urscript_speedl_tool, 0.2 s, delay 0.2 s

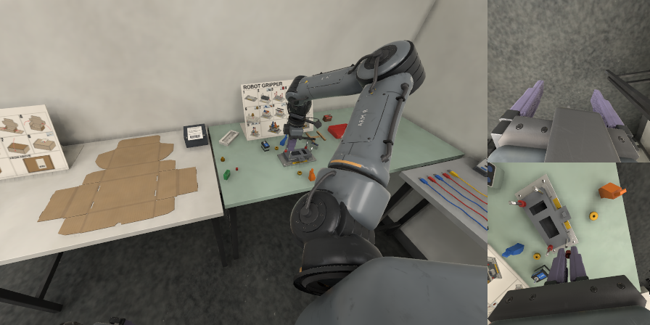R 217 540 665, 0 100 0, -2 0 -100, 11. L -320 673 1, 0 100 0, 10 0 99, 94. Base. Head -84 44. Camera 1447, 0 69 72, 100 0 0

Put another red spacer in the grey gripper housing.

speedl(in_tool([0.003, 0.000, 0.001, 0.00, 0.00, 0.00]), a=5) # right
rq_move(255) # right
speedl(in_tool([0.000, 0.000, 0.000, 0.00, 0.00, 0.00]), a=5) # left
rq_move(0) # left
set_base([0.000, 0.000, 0.00])
set_head([0.00, 0.00])
